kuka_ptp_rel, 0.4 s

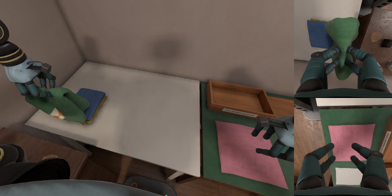R joints 119 90 -114 132 93 -93 44, 345 -326 191, 0 0 -100, 100 -2 0, 40, tips 19 -28 131, 19 28 131, -19 28 131, -19 -28 131. L joints 60 110 -48 120 105 -97 23, 315 450 264, -1 0 -100, -99 -14 1, 1, tips 19 9 128, 19 -8 127, -19 -11 129, -19 8 128. Torso joints 680. Base. Head 14 52. Camera 125 19 594, 60 15 -78, 25 -97 0

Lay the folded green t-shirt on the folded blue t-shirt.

R: GRIP(40.5)
L: PTP_REL {A1 0.16, A2 0.94, A3 -1.21, A4 -1.33, A5 -0.22, A6 0.82, A7 -6.04}
L: GRIP(0.0)
